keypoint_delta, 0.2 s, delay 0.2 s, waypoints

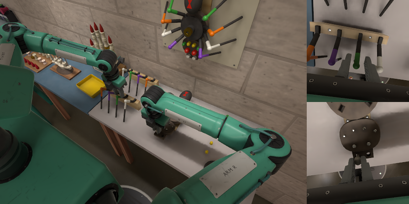R -43 714 445, 0 100 0, 82 0 -57, 14. L -226 676 634, 2 100 3, 82 0 -57, 30. Base. Camera 801, -6 76 64, 100 8 0

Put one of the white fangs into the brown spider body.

R500527500511499492488499508 L500500500500500500500500500 B500500500
